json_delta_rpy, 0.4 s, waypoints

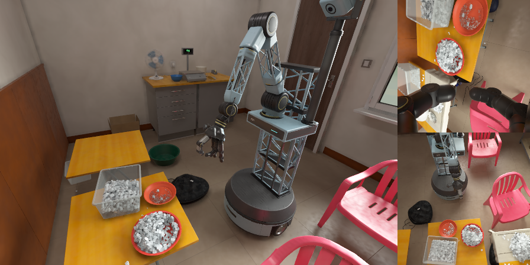R 671 137 345, 53 10 -84, -83 -13 -54, 20, tips 0 -25 158, 30 121 160, 0 19 159, -30 121 160. Camera 1100 892 923, -41 -79 -45, -89 45 3

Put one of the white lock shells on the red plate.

{"arm": {"position": {"x": 4.3, "y": -6.1, "z": 0.4}, "rotation": {"roll": 1.0, "pitch": 0.3, "yaw": -0.2}, "grip": 0.14, "thumb": {"thumb_x": 0.0, "thumb_y": 1.5, "thumb_z": 0.8}, "index": {"index_x": 0.0, "index_y": 3.5, "index_z": -3.4}, "middle": {"middle_x": 0.0, "middle_y": 2.5, "middle_z": 0.8}, "ring": {"ring_x": 0.0, "ring_y": 3.5, "ring_z": -3.4}}}
